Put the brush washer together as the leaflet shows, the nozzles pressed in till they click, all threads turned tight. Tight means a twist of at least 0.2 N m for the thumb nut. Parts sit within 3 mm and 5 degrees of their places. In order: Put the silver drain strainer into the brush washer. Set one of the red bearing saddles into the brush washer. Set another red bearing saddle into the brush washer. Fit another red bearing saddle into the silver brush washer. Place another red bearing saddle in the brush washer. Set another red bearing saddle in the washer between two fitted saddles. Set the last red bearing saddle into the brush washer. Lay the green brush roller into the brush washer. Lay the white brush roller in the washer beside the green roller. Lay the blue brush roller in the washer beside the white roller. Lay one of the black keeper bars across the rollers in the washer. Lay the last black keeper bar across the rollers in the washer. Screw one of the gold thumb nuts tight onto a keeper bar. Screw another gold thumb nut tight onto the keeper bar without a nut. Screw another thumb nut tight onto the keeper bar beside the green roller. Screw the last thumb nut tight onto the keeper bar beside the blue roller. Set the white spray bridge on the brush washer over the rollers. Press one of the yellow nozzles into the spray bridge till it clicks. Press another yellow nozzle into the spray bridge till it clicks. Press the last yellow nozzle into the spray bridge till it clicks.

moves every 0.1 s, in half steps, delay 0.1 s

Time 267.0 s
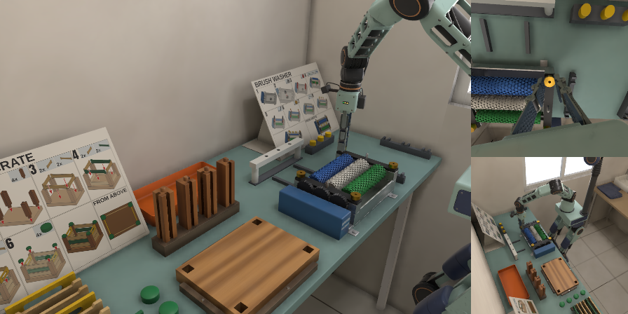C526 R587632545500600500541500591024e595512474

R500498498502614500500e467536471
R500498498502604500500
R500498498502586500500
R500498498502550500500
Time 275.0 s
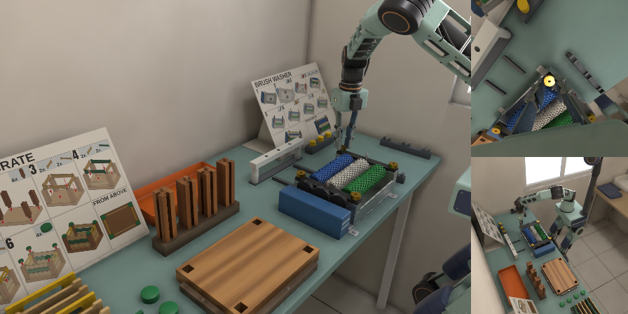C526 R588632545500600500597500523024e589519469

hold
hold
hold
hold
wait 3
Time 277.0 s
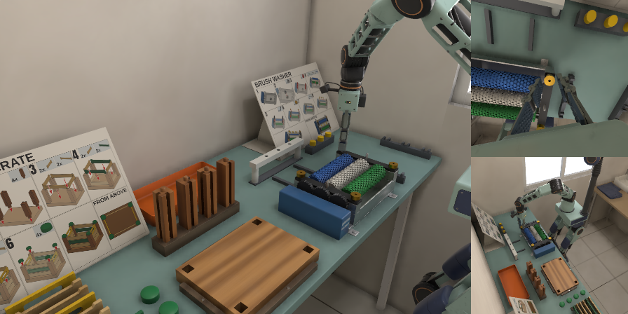C526 R588631545501600500530499595036e597510474

R500500500500384498500
R500500500500384500500
R502500500498384500500
R500500500498386498500e528486524
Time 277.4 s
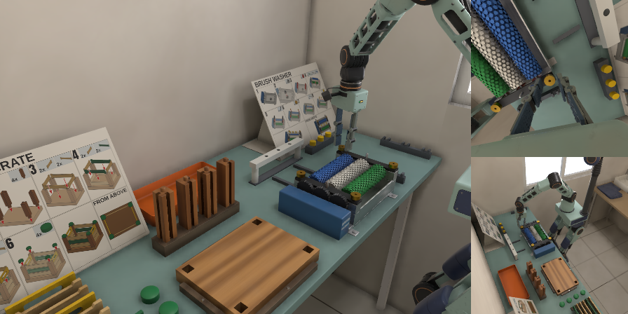C526 R588631545501600501436500577036e605504480

R498498502498384498500
R500500500498384500500
R500500500498384500500
R500500500500384500500
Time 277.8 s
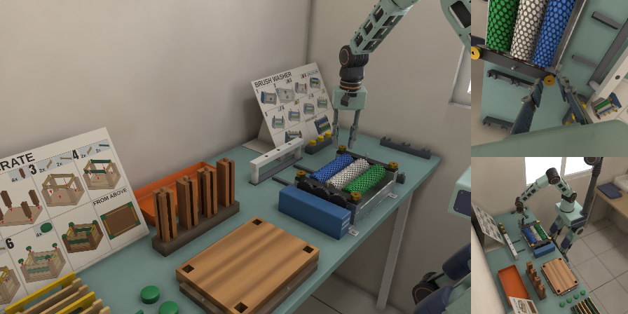C526 R588631545501600500400501499036e612501486

R500500500500386500500
R502500500498386498500e523494519
R500500500498386498500
R498500498500386500500
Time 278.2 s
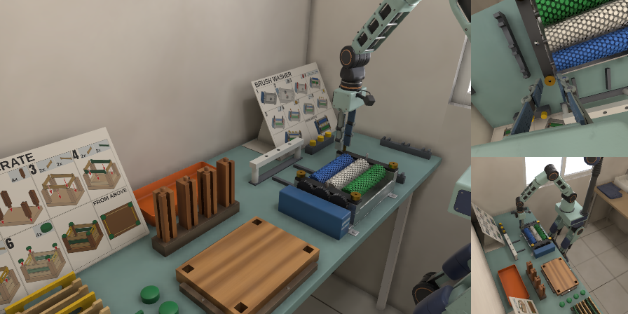C526 R588631545501600500438501422036e618499491

R500500500500384500500
R502500500498384500500
R500500500498386500500
R500500500500384500500
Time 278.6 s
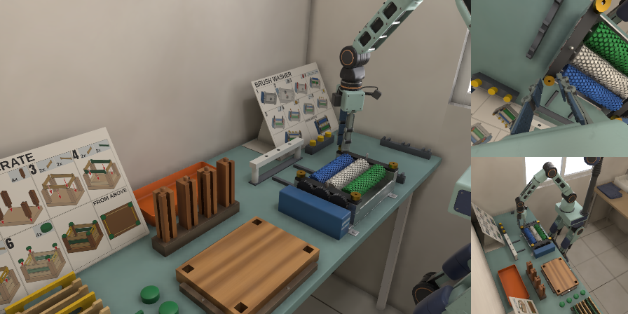C526 R588631545501600501510500400036e624498496

R500502500500386498500
R500502500500384498500e519504520
R498502500498384500500
R500502500498402500500
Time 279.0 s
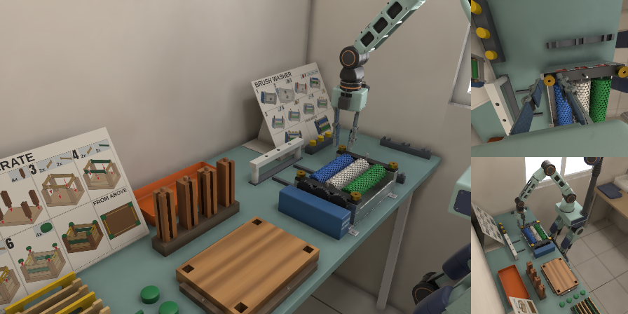C526 R588631545501600501589499454036e630498501

R500502502500432500500
R500500500500462500478
hold
R500500500500498500500
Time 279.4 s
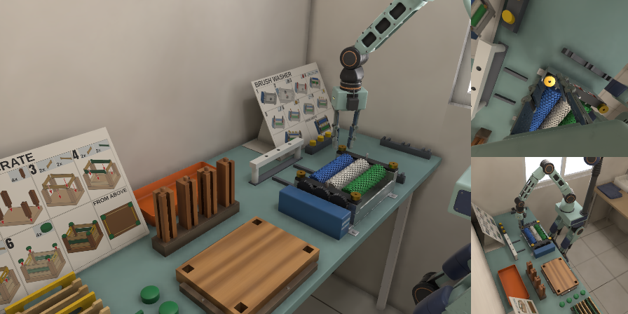C526 R588632545501600500600499507035e633499505

hold
hold
hold
hold
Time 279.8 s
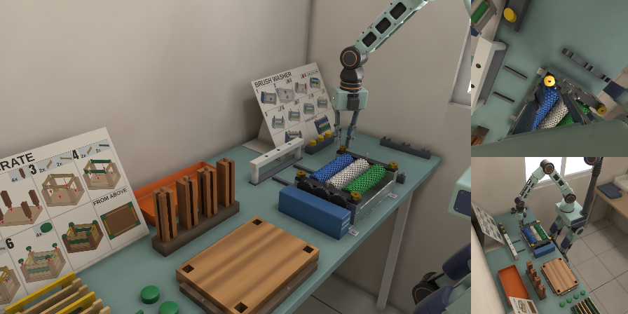C526 R588631545501600500600499508024e633499505

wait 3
R500502500
R500504500
hold
hold
R500504500500540500500
R500504500500582500500
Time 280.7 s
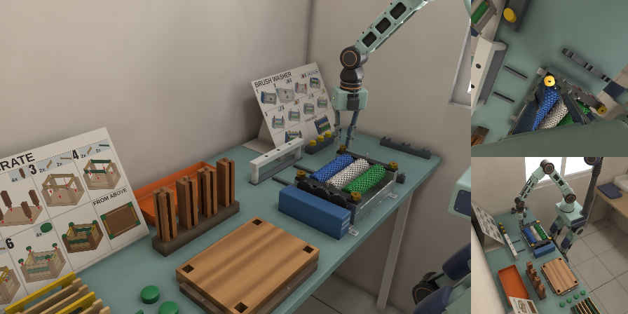C526 R588631545501600500600499508024e633499505

R500504500500602500500
R500504500500610502500
R500504500502612500500e469498472
R500504500502614500500
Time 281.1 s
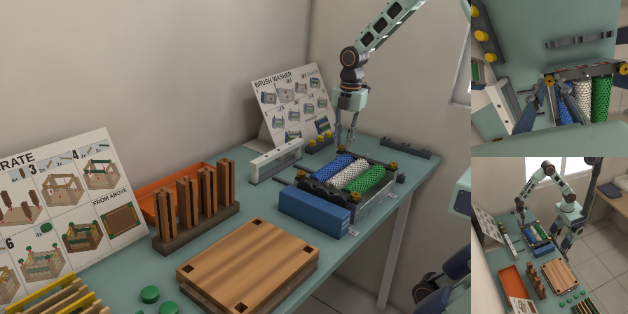C526 R588632545500600500574500432024e629499501

R500504500502614500500
R500504500502614500500
R500504500502614500500
R500504500502614500500
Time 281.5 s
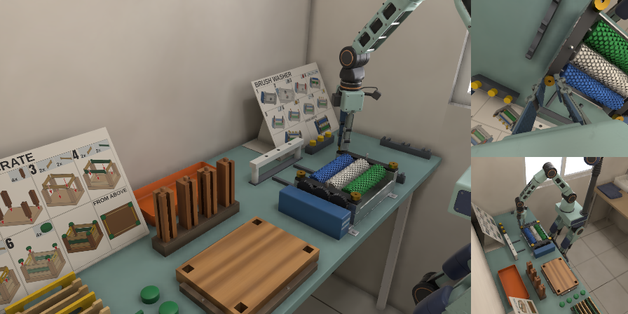C526 R588632545500600500497500400024e623499496

R500504500502614500500
R500504500502614500500
R500504500502614500500e464508469
R500504500504614499500
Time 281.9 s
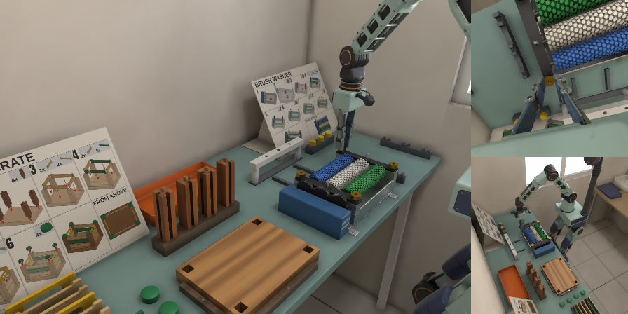C526 R588632545500600499429500429024e617500491

R500504500504614499500
R500502500502614500500
R500502500500616500500
R500502500502614500500
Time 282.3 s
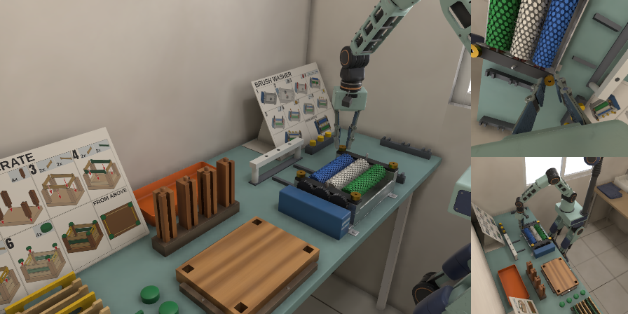C526 R588632545500600500402500518024e610502485

R500502500502612500500
R500502500502612500500
R500502500502614500500
R500502500502612500500e462526469
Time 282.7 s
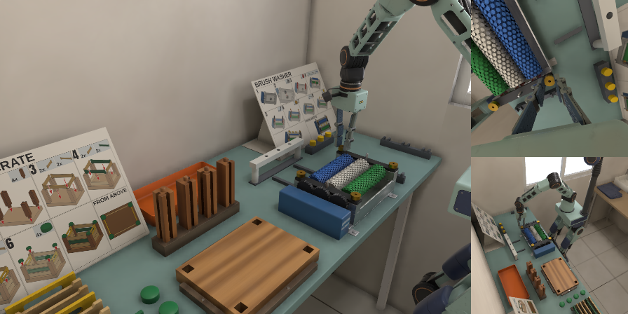C526 R587632545501600500450501587024e603506480

R500502500502612502500
R500502500502612500500
R500502500502614500500
R500502500504614499500
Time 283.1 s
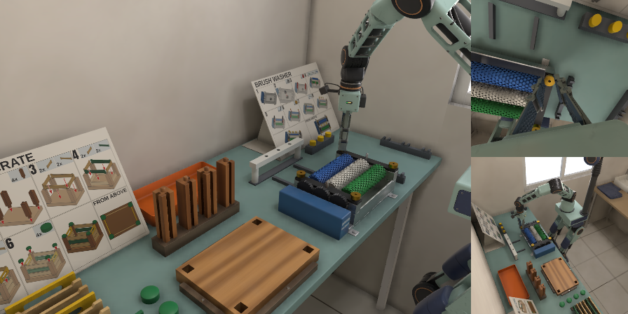C526 R587632545500600499533501594024e596511475

R500502500504612499500
R500502500502610500500e465538473
R500502500502600500500
R500502500502586500500
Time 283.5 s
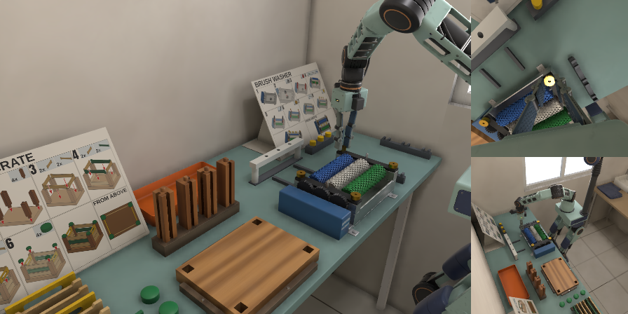C526 R587632545500600500592500538024e590518469

R500502500500550500500
hold
hold
R500502500500500500512
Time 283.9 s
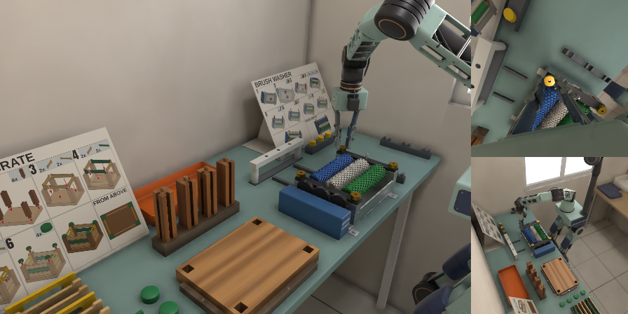C526 R587632545500600500600500508024e587522467

hold
hold
hold
R500500500500492498500
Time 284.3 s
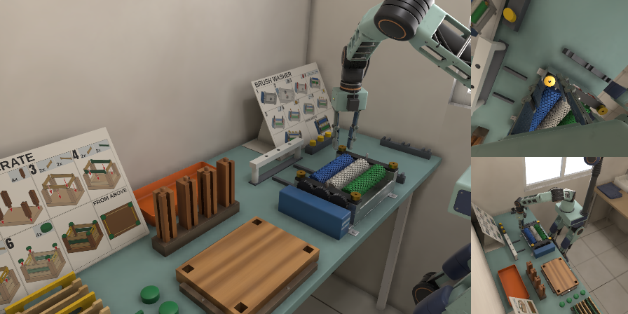C526 R587632545500600500600500508036e587522467

R500498500500458498500
R500496500500420500500
R502496500500398500500
R502498500498388498500e527470519
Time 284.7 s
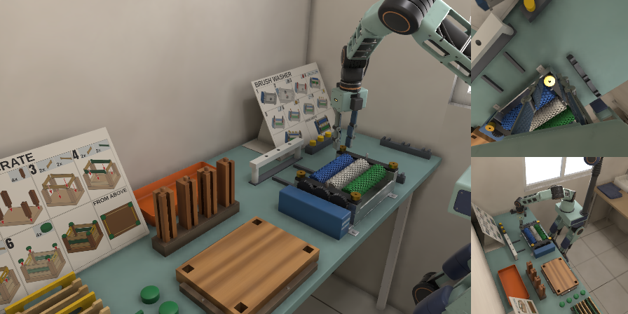C526 R588632545500600500588499548036e589519469

R500500500498384498500
R498500500498384500500
R500500500500386500500
R500500500500384500500
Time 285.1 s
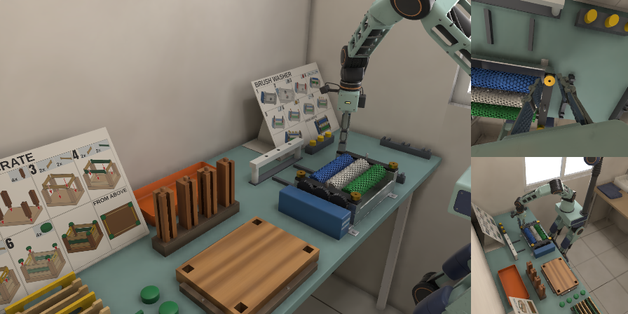C526 R587632545500600500520500598036e596512474

R500500500498382498500e530476524
R500500502498386498500
R500500500498386500500
R502500500498384500500
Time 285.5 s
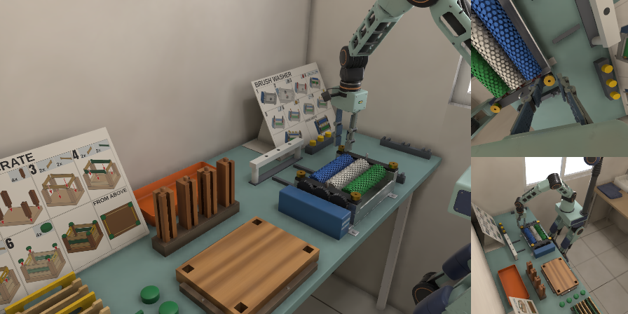C526 R587632545501600500436500577036e603506479

R500500500500386500500
R498500500500384500500
R500500498498384498500e525488521
R500500500498386498500
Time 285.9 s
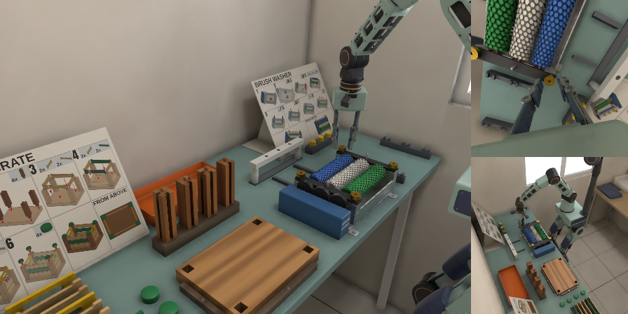C526 R588632545500600501400500499036e610502485

R500500500498384500500
R502500500498384500500
R502500500500384500500
R500500500500386500500
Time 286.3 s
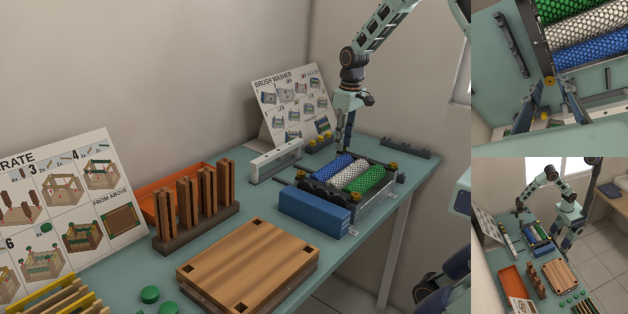C526 R588632545500600500429500429036e617500491

R498500500500386498500
R498500500500384498500e521498520
R500500500498386500500
R502500500498384500500
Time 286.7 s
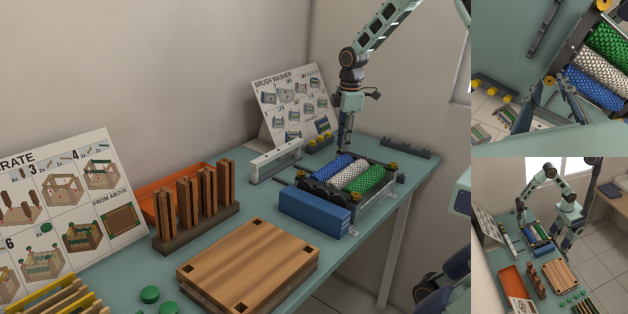C526 R587632545501600501520500402036e622499495

R500500500498384500500
R498502500500384500500
R500502500500384500500e521502520
R502502500500390498500
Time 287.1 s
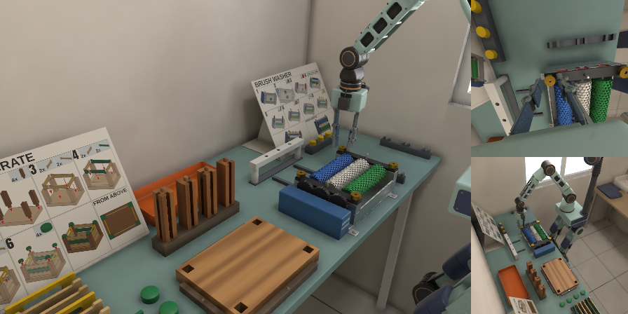C526 R588632545500600501589500454036e629499501

R500502500500416500500
R500502500498448500478
R500500500500476500500
hold
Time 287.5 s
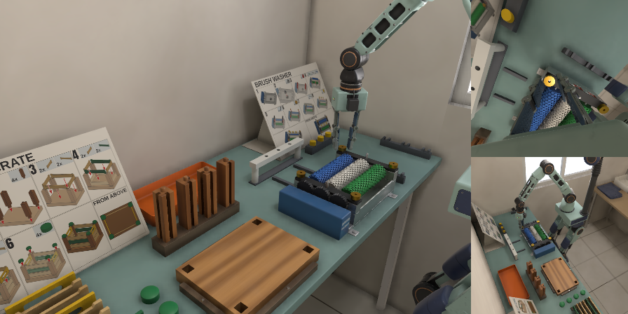C526 R588632545501600500600499505035e632499504

R500500500500500500500
hold
hold
hold
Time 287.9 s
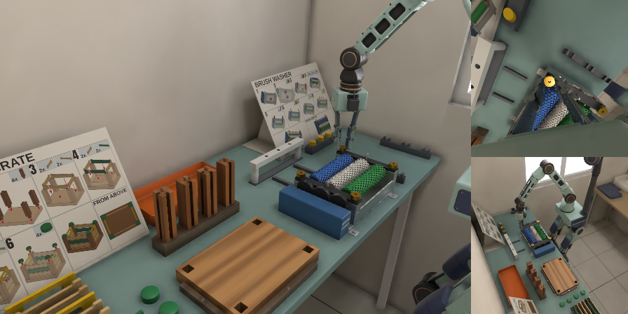C526 R588632545501600500600499508024e633499505

hold
R500500500500540500500
R500500500500582500500
R500500500500602500500
R500500500500608500500
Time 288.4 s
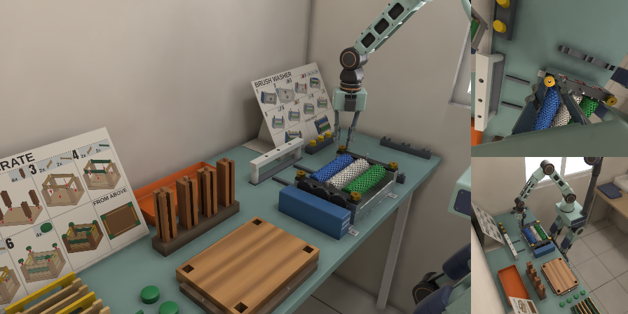C526 R588632545501600500598499478024e631499503

R500500500502610500500
R500500500502610500500
R500500500502612500500
R500500500502612502500e471502472
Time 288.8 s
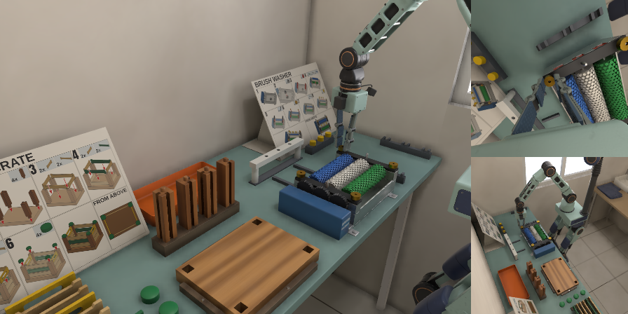C526 R588632545501600500548499413024e625499499

R500500500502610502500
R500500500502610500500
R500500500502612500500
R500500500502612500500
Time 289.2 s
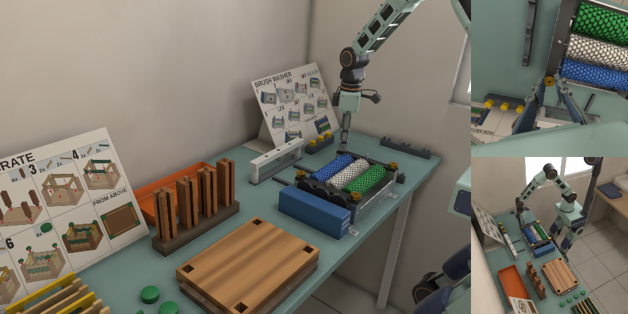C526 R588632545500600500466500406024e619500493

R500500500502612500500
R500500500502612500500
R500500500502612500500
R500500500502612498500e462514469
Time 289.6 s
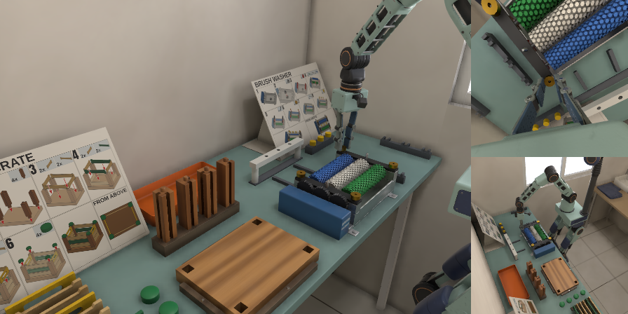C526 R588632545500600500411500454024e614501489

R500500502502610498500
R500500502502612500500
R500500502502612500500
R500500502502612500500
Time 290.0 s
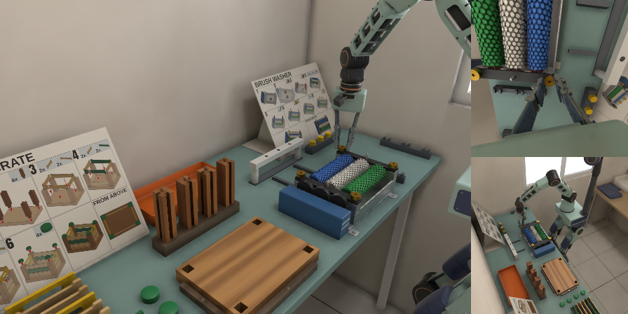C526 R588632545500600500407500537024e607504483

R500500502502612500500
R502498500502612500500e462526468
R502498500502612500500
R502498500502612498500
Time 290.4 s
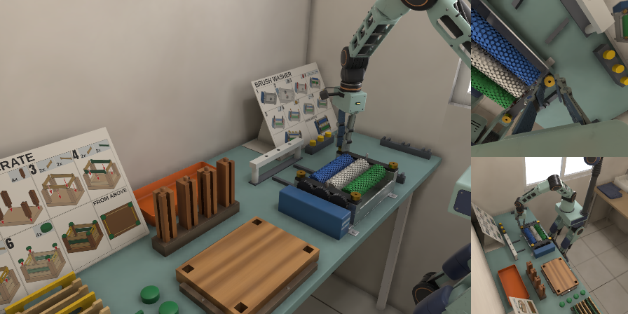C526 R587633545500600499467500595024e599509477

R502498500502612498500
R502498500502610500500
R502498500504612499500
R502498500502610500500
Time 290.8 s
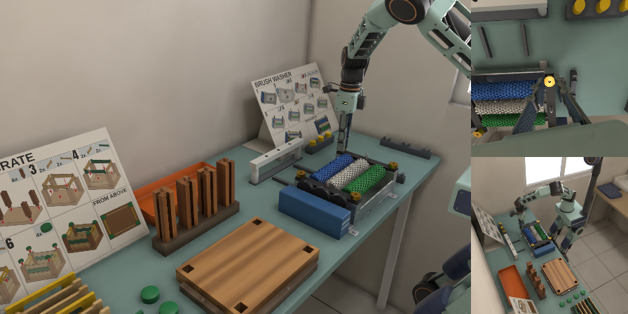C526 R587633545500600499559501581024e593515472

R500498500502602500500
R500498500502586498500e475534479
R500498500500552500500
R500500500500520500500
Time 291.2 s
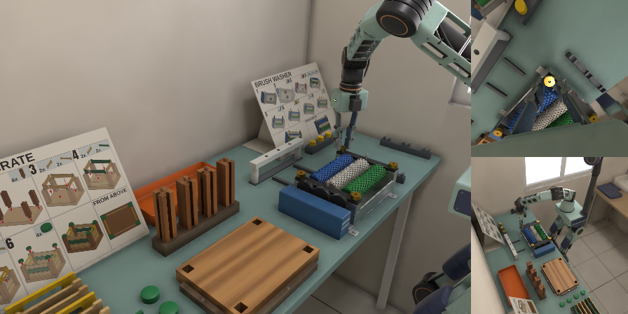C526 R587633545500600500598500521024e587521468

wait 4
R502500498
hold
hold
R502500498500504500511
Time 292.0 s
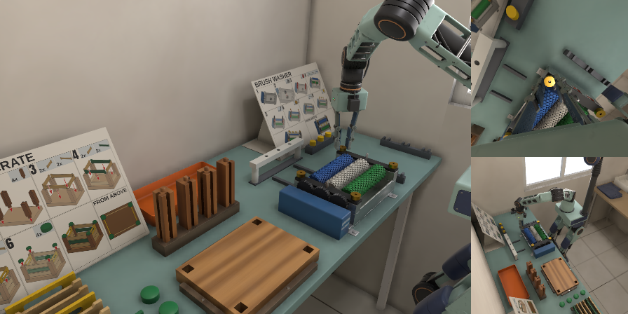C526 R587633545500600500599500513024e587522467

hold
hold
R500498498500502498500
R500498498
R500500500
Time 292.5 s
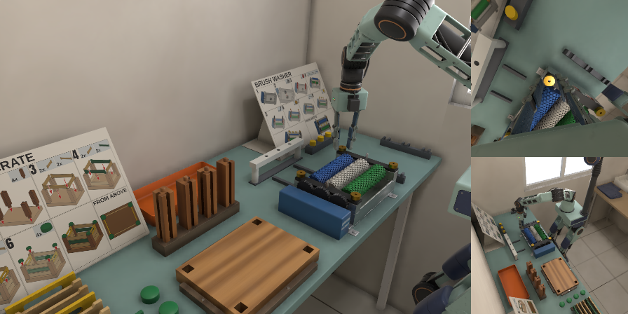C526 R587632545501600500599499512036e587522467

hold
hold
hold
R500486500
R498470500500500500512
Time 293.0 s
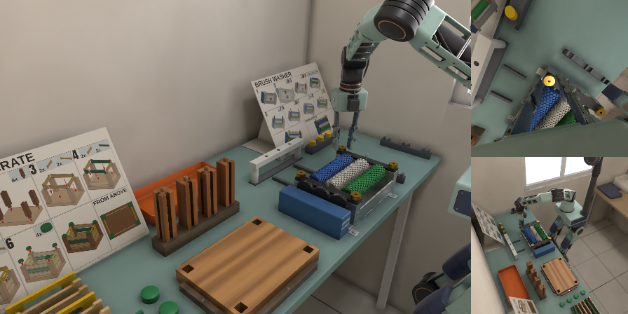C526 R588632545501600500599499512036e586522467

R490454500500496500500
R480448500500488500500
R462460502498456500500
R444478504498420500500
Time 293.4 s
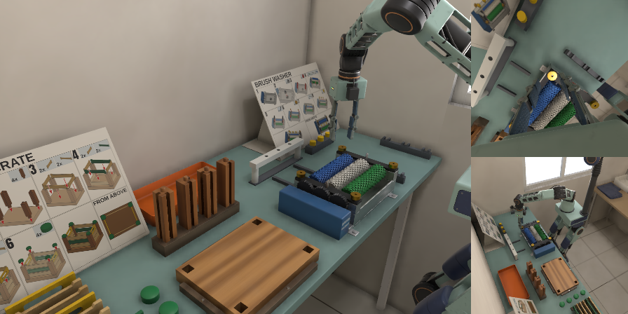C526 R584622545501600501598499520048e589518465

R432494507500404498500e503498516
R424500507500402500500e498506519
R419502506498400500500e497506523
R420500508498400500500e498508527
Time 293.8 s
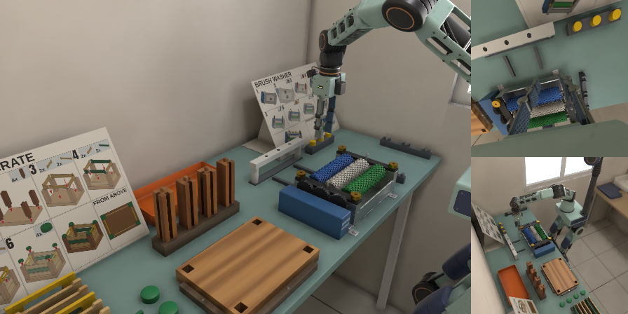C526 R569621546501600500560499580048e590517468

R419502506500400500500
R419502506500400500500
R421502505498400500500
R424502507498402502500
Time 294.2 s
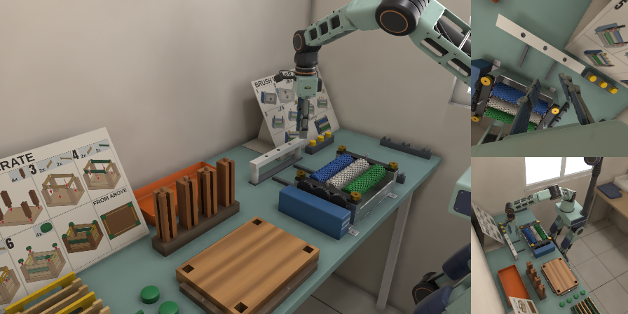C526 R551621548502600500487500599048e589520474

R430508506498404502500
R442516505500414502500
R460534505500448502500
R478546501e484534510
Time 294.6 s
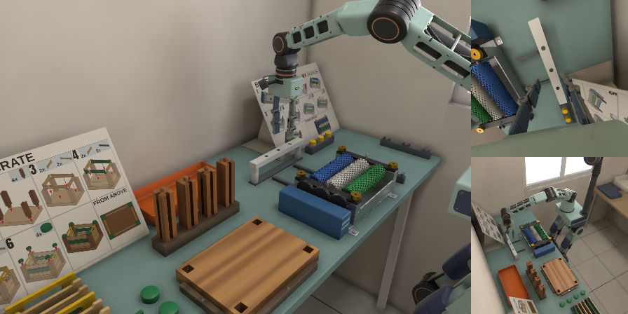C526 R537624549501600500428500569048e588526482

R492534500500498500500
R498514498
R500502500
hold
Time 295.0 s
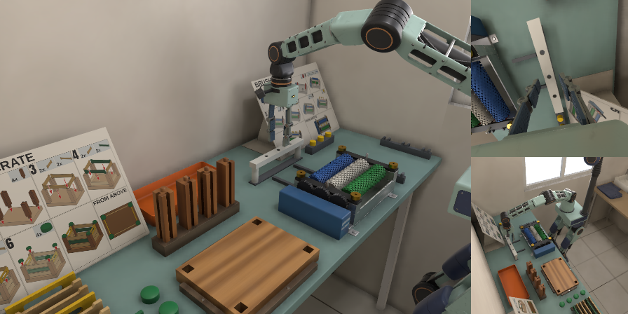C526 R535630549501600500426501567048e585531484

hold
R500518498
R499536496
R500542498
R500536500
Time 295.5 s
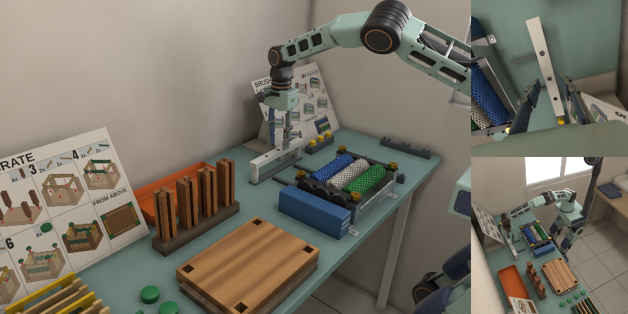C526 R535634549501600500426501567048e584533484

R500530500500500502500
R500528498
R500516498
hold
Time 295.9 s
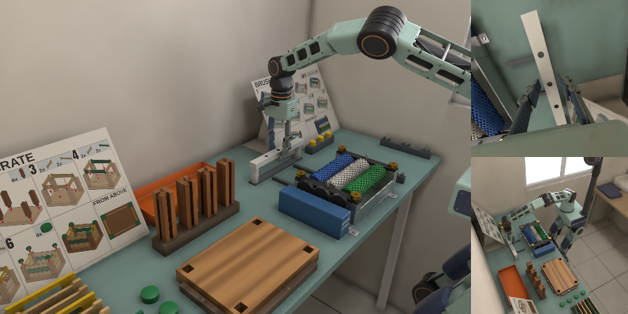C526 R535640549500600500426500567048e583536485

hold
R500500502500500500460
R500500502500500500460
R500500500500500500460
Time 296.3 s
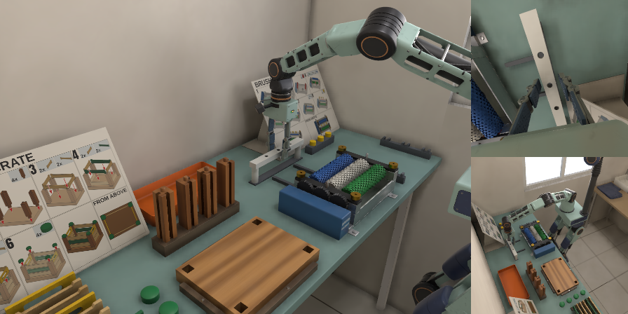C526 R535641549500600500426500567041e583536485

R500500500500500500465
hold
R500500500
hold
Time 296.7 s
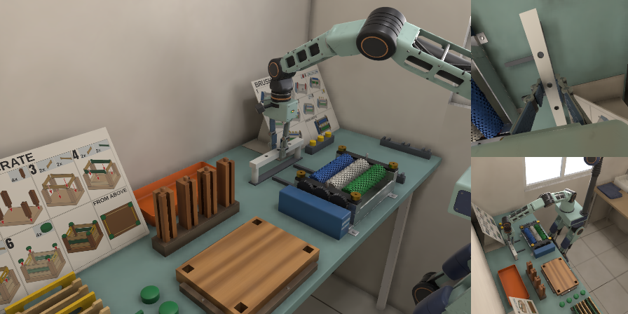C526 R535641549500600500426500567027e583536485

hold
R500478500
R500456500
R500440500
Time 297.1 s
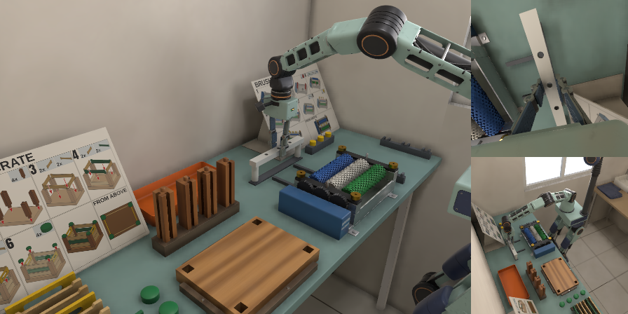C526 R535638549500600500426500567027e584535485

R500430498
R503412495
R514400489
R540414468e529434457
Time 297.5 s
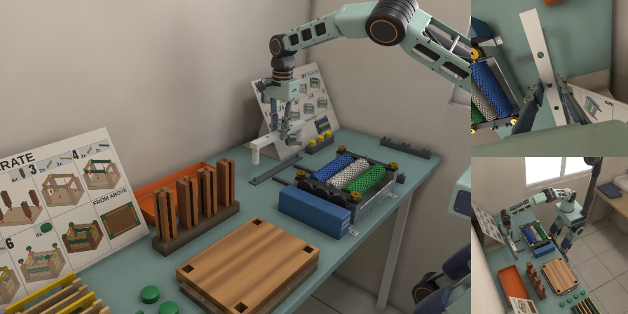C526 R535621548500600501426500567027e587527483

R564440447
R579464433
R589480429
R589486429
